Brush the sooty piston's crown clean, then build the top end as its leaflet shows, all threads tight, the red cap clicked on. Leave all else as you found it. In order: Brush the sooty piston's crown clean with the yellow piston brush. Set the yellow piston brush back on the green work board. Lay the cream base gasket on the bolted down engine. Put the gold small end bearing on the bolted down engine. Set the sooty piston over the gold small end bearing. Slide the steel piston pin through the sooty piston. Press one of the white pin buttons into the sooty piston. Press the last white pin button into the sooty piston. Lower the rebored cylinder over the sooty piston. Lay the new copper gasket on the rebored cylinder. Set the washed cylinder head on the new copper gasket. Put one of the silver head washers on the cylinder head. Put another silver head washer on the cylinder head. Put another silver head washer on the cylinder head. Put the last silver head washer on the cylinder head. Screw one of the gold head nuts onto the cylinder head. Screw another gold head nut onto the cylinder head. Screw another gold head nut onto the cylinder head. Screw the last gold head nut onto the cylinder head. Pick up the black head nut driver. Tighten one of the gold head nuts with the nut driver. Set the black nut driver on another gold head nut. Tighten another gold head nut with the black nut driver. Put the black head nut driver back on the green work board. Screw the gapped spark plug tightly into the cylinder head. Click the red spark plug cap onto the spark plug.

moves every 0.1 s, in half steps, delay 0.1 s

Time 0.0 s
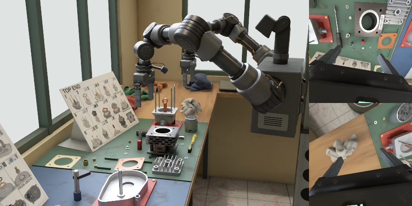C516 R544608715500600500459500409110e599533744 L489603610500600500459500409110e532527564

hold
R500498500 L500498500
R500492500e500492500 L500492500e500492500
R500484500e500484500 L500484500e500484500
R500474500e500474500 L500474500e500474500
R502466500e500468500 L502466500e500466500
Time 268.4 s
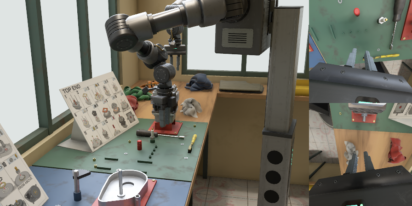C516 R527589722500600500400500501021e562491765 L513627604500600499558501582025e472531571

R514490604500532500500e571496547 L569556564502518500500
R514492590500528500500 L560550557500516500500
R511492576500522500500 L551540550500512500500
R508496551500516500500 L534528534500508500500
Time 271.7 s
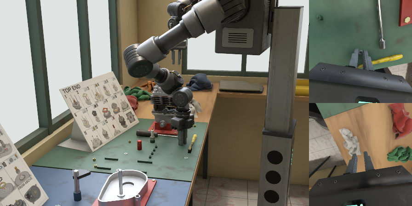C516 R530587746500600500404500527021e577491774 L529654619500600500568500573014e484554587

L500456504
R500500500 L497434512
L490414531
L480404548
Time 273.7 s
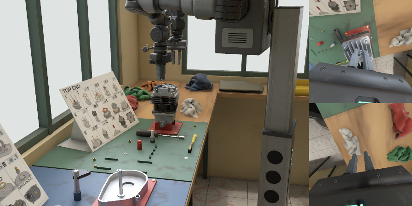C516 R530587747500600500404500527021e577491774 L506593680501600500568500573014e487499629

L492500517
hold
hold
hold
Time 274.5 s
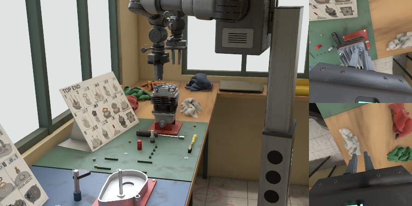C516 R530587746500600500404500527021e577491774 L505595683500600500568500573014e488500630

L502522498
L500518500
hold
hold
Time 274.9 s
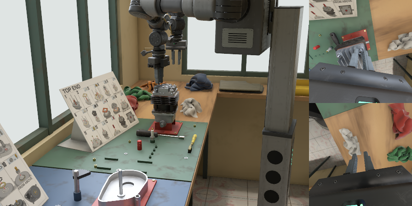C516 R530587746500600500404500527021e577491774 L505599683500600500568500573014e488503631

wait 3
L502502498
hold
L502504498
L500504500
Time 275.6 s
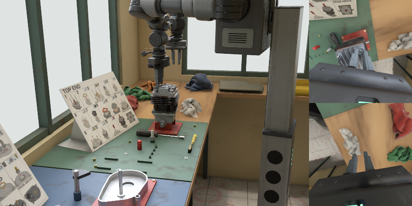C516 R530587746500600500404500527021e577491774 L505599683500600500568500573014e488504631

L500506500
L500498500
hold
hold
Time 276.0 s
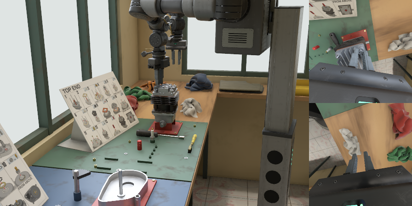C516 R530587746500600500404500527021e577491774 L505600683500600500568500573014e488504631

hold
hold
hold
L500500500500500502505
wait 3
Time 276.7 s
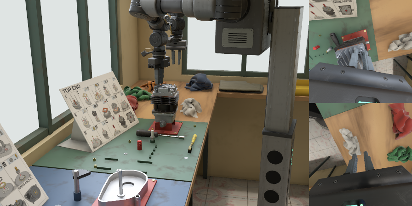C516 R530587746500600500404500527021e577491774 L505600683499600500568500573019e488504631

hold
hold
L500492498
L498482496500500498505
L492472481500496498500
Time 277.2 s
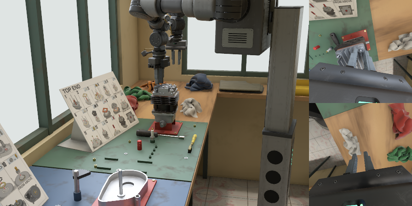C516 R530587747500600500404500527021e577491774 L505598683500600500568500573019e488503631

L483474460500492500500
L468484430500484500500
L459500405500478500500
L453512390500474500500
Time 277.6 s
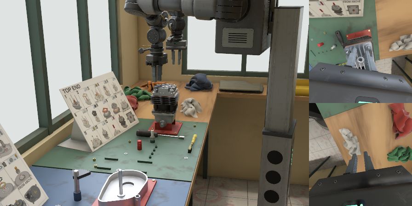C516 R530587747500600500404500527021e577491774 L501595674500600500563500578024e484501624

L451522386498476500500
L453532390498476500500
L454544394500476500500e463526401
L458556398500476500500e471530400
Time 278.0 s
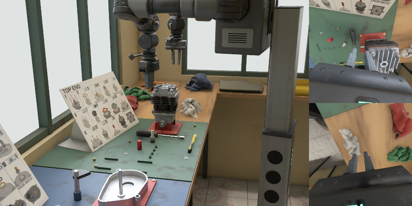C516 R530587746500600500404500527021e577491774 L492599654500600500550500587024e474503605

L457564400500478500500
L459568403500478498500
L459570405500478500500
L459572403500478500500
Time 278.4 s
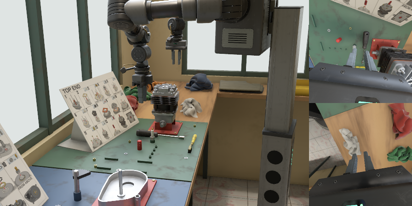C516 R530587746500600500404500527021e577491774 L484611635500600500536500593024e469510587

L461570407500478500500
L461570405500478500500
L459568405500478502500
L461568407500480502500e513534425
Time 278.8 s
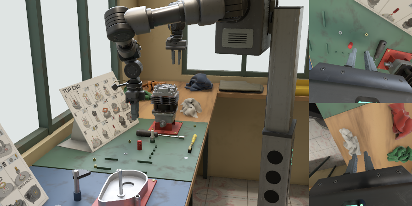C516 R530587746500600500404500527021e577491774 L477625617501600500522500597024e469519570

L460566409500480500500e514528433
L467558422500482500500
L471548434500484500500
L481532455500490502500
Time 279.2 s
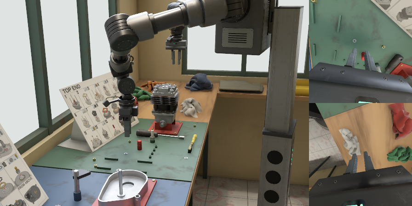C516 R530587746500600500404500527021e577491774 L470638600501600500509500600024e473526555

L487520470500494502500
L495510487
hold
hold
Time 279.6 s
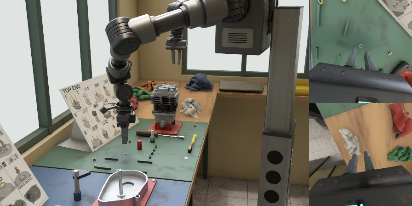C516 R530587746500600500404500527021e577491774 L468641596500600500506500600024e473528552

hold
L500508500
L500520500
L502540500
L504552502500498498500
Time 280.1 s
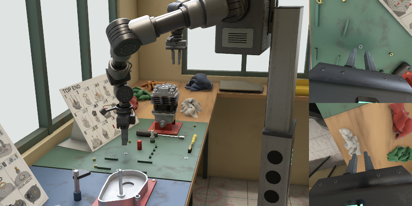C516 R530587746500600500404500527021e577491774 L468643596500600500506500600024e474529553

L504554502
L502546502
L500530498
L500518500
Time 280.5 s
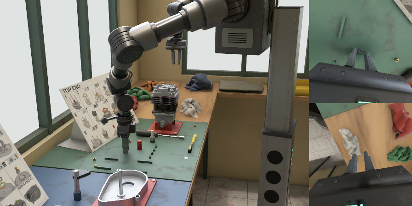C516 R530587746500600500404500527021e577491774 L468653596501600500505500600024e475537556

L500510500
hold
L500502500
L500502500500500502488
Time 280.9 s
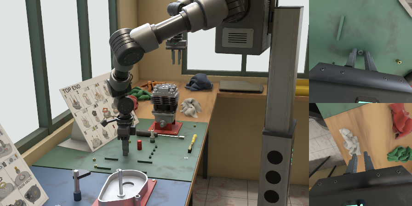C516 R530587746500600500404500527021e577491774 L468654596501600500505500600024e476537557

hold
L500502500500500500500
hold
hold
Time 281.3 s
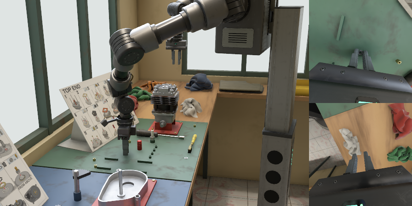C516 R530587746500600500404500527021e577491774 L468654596500600500505500600014e476538557

hold
L500492498
L502482500
L509464513500504500500
L519450528500510500500e487466509
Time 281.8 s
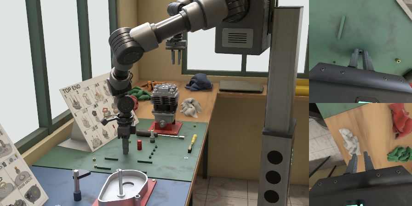C516 R530587746500600500404500527021e577491774 L469651596500600500506500600014e475536556

L531434548500518500500e484460520
L541424561500522500500e482456534
L550422574500526500500e482458548
L553422579500528500500e483458560
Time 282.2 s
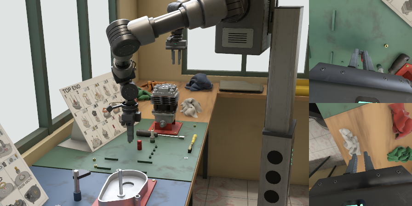C516 R530587746500600500404500527021e577491774 L474640605500600500517500599014e473530558

L555424581500530500500e486462569
L555424583500530498500e489458579
L555426583500530498500
L555426583500530498500
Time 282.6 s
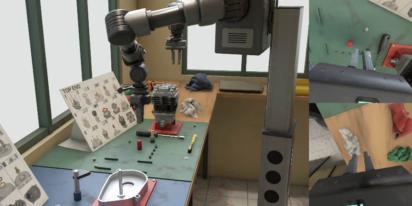C516 R530587746500600500404500527021e577491774 L484625620500600500535500594014e470522570

L557428581500530500500
L557426583498530500500
L557426581498530500500
L555428581500530500500
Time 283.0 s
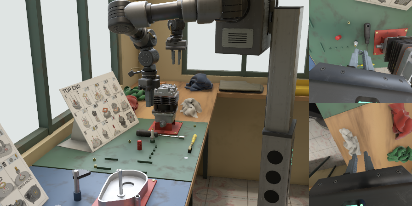C516 R530587746500600500404500527021e577491774 L496610638500600500555500583014e470511591

L557432583500530500500
Re500498500 L560438588500532500500e531450598
L562448592500534500500
L565460596500534500500
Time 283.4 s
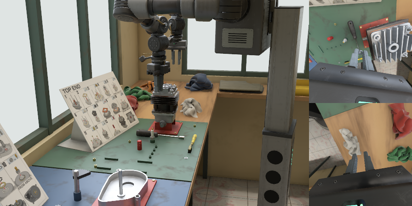C516 R530587746500600500404500527021e577490774 L507598654500600500571500570014e476502610

L565474596500534498500
L563480596500534498500
L555488581500530500500
L546490568500526500500
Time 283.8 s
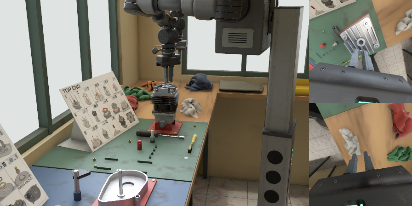C516 R530587747500600500404500527021e577490774 L517594670500600500583500555014e483500623

L533494546500518500500
L521496531502512500500
L511498513
hold
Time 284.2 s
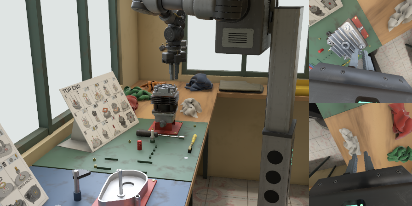C516 R530587747500600500404500527021e577490774 L524593679500600500589500545014e491499634

hold
hold
hold
L500508500
L500516500
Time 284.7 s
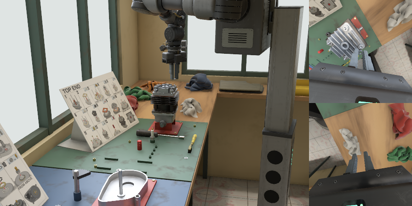C516 R530587746500600500404500527021e577490774 L524593679500600500589500545014e491500634

L500524500498500500500
L502526498
L502522500
L500516500
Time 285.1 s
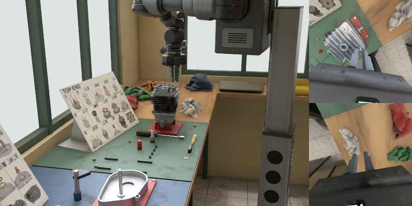C516 R530587746500600500404500527021e577490774 L524597679500600500589500545014e491502634

L500508500
L500504498
hold
hold
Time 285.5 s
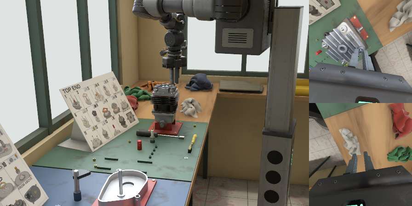C516 R530587746500600500404500527021e577490774 L524599679500600500589500545014e491504635

hold
L500500500
L500502500
hold
L500504498
hold
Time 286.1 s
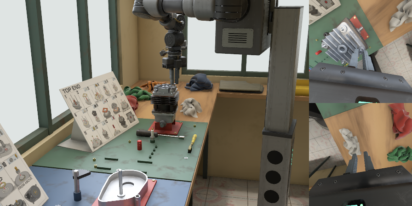C516 R530587746500600500404500527021e577490774 L524599679500600500589500545014e491504635

L500504498
hold
L500504500
L500500500
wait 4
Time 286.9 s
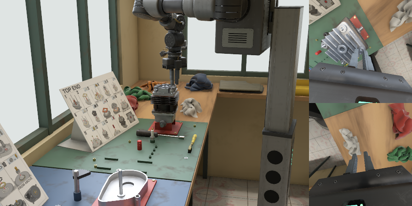C516 R530587746500600500404500527021e577490774 L524600679500600500589500545014e491505635

hold
L500500500500500500506
hold
hold
hold
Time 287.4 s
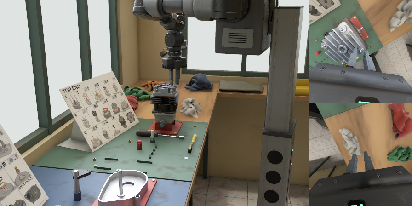C516 R530587746500600500404500527021e577490774 L524600679500600499589500545020e491505635

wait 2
L500490500
L500482496502500500504
L502474480502496500500
L503476456500492500500
L505486424500484500500
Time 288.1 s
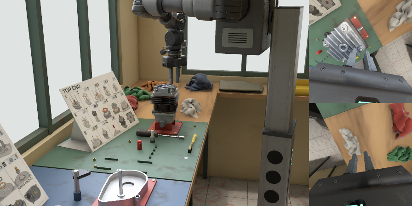C516 R530587747500600500404500527021e577490774 L524597678500600500589500546024e490503634

L506500398500478500500e462482449
L508518382500476500500e462490447
L508530378498474500500e464510447
L510544384498476498500e464538445
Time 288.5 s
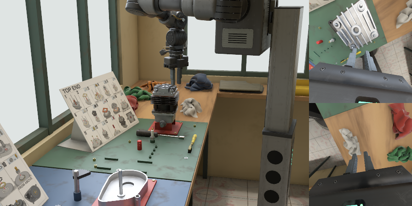C516 R530587746500600500404500527021e577491774 L525596661499600501583500556024e484500625

L509556388498476498500e470556446
L507562392500478500500e474564447
L507564392500478500500e476568443
L507566392500478500500e480584431
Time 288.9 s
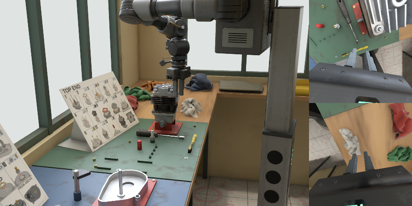C516 R530587747500600500404500527021e577490774 L527607637500600501572500570024e477513612

L507566392498478500500e479588419
L507566392498478500500
L507566392500478500500
L507566392500478500500
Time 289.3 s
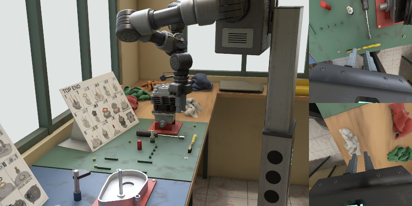C516 R530587746500600500404500527021e577490774 L528618620500600500562500578024e475525600

L506566394500478500500
L506564396500478500500e519580339
L508562398500478500500e532576316
L507554408500482502500e538558329
